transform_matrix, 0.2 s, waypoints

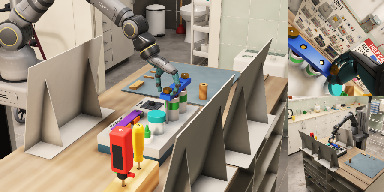R 625 30 175, -2 0 -100, 100 -9 -2, 33, tips 13 16 105, 20 61 106, 5 62 105. Base. Camera 1129 -1122 689, -42 82 -39, 89 45 -1
matrix: 0.091 0.996 -0.016 0.625 0.996 -0.091 0.001 0.030 0.000 -0.016 -1.000 0.175; gripper: 0.033; thumb: 0.013 0.016 0.105; index: 0.020 0.061 0.106; middle: 0.005 0.062 0.105
base: 0.000 0.000 0.000

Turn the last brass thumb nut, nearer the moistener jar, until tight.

matrix: -0.450 0.893 -0.010 0.626 0.893 0.450 0.000 0.030 0.004 -0.009 -1.000 0.178; gripper: 0.024; thumb: 0.013 0.023 0.104; index: 0.019 0.058 0.105; middle: 0.005 0.058 0.104
